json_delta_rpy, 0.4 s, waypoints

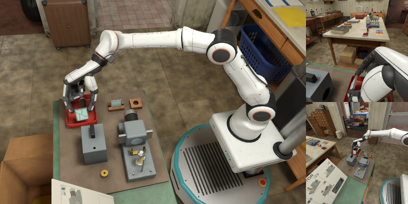R 803 -145 100, 9 58 -81, 100 -7 6, 28, tips 21 32 176, 22 100 178, 9 64 89, -15 61 79, -31 59 72. Base. Camera 760 455 893, -25 -57 -78, -96 26 11

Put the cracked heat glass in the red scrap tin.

{"arm": {"position": {"x": 1.0, "y": 0.1, "z": -29.1}, "grip": 0.10, "thumb": {"thumb_x": 1.0, "thumb_y": 5.0, "thumb_z": -1.0}, "index": {"index_x": 0.0, "index_y": -5.0, "index_z": -1.0}, "middle": {"middle_x": 0.0, "middle_y": -1.0, "middle_z": 2.0}, "ring": {"ring_x": 0.1, "ring_y": 0.1, "ring_z": 1.1}, "little": {"little_x": 0.8, "little_y": -1.0, "little_z": 2.2}}, "base": {"forward": 0.2, "left": 0.1, "turn_left": 0.0}}
